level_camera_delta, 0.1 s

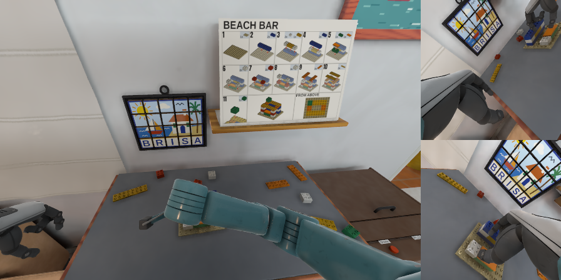R -75 448 273, 0 100 0, -16 0 99, 24, tips 15 20 124, 15 74 125, 7 43 74. L -388 395 173, 0 100 0, -15 0 -99, 26, tips 15 -18 124, 15 -75 125, 6 -44 74. Base. Head -16 34. Camera 548, 0 56 83, 100 0 0

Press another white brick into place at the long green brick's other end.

R517496504500501500509t500494500i500506500m500500500 L500500500500500500499t500500500i500500500m500500500 B500500500 E500500
